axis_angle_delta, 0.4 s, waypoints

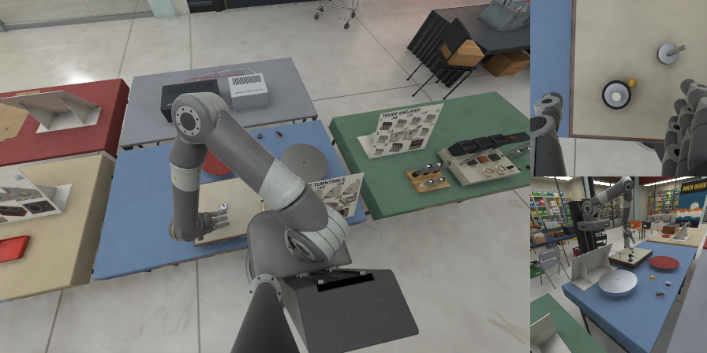R 244 396 138, 28 1 -96, 6 -100 1, 152, tips 0 -90 177, 30 91 178, 0 90 179, -30 90 180. Base. Head -10 63. Camera 2 146 1027, 45 -8 -89, -17 -98 0

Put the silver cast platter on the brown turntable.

position: 2.0 -0.8 1.4; rotation: -0.65 0.13 0.75 0.7; gripper: 13.6; thumb: 0.0 1.0 -0.1; index: 0.0 -1.3 0.0; middle: 0.0 -1.2 0.0; ring: 0.0 -1.2 -0.2
base: 0.0 0.0 0.0
